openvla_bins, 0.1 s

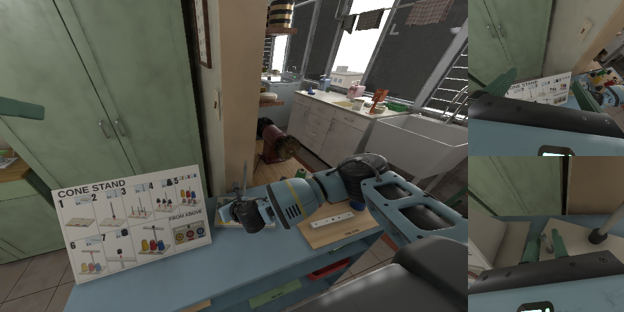R -43 196 648, -45 8 89, 84 -31 45, 24. L -340 -69 220, 9 -4 99, 99 13 -9, 110. Base. Head -17 34. Camera 601, 0 -83 -56

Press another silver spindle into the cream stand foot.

128 118 121 128 128 128 55 128 128 128 128 128 128 255 128 128 128 128 128
